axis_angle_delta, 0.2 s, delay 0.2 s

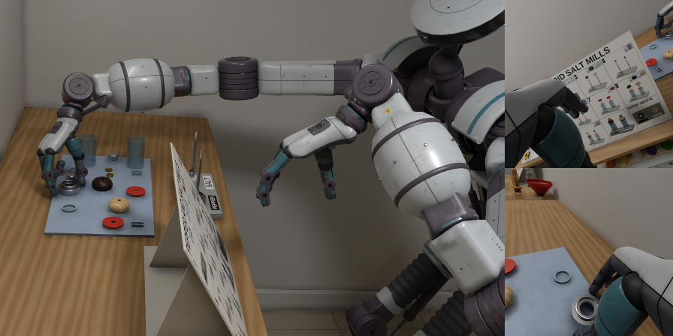R 969 -280 29, -22 30 -93, 81 59 0, 41, tips 22 15 153, 21 100 155, 9 54 93. L 563 210 252, 0 0 -100, -100 0 0, 119, tips 22 14 152, 30 -130 154, 6 -130 154. Base. Camera 1065 1231 809, -33 -85 -42, -94 30 13

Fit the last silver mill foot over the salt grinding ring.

right position: 0.0 0.0 -0.1; rotation: -0.56 -0.73 -0.40 0.1; gripper: 3.1; thumb: 0.0 0.8 0.0; index: 0.1 -0.8 0.0; middle: 0.0 0.0 0.0
left position: 0.0 0.0 0.0
base: 0.0 0.0 0.0
